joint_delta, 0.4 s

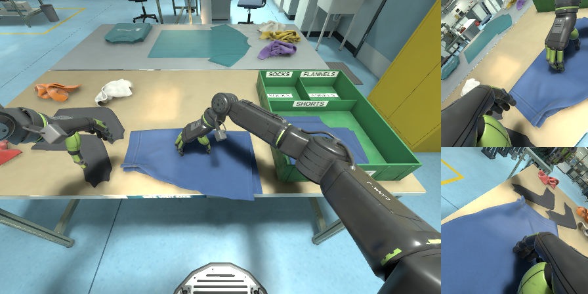R joints 67 4 -71 57 90 -65 -51, 519 95 826, -1 2 -100, -5 100 2, 80, tips 15 -1 125, 21 95 126, 4 94 125, -13 94 122, -27 93 108. L joints 33 86 -28 126 75 -63 26, 410 334 969, 0 1 -100, -97 25 1, 80, tips 15 1 125, 21 -94 125, 4 -94 125, -13 -95 122, -28 -94 107. Torso joints 390. Base. Head 0 50. Camera 100 3 1355, 64 0 -77, 0 -100 0

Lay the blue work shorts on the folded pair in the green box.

R492496500489497506490500i500500500m500500500r500499500l499503499 L500499500499500499500499t500499500i500500500m500500500r500501500l500498499 B500500500
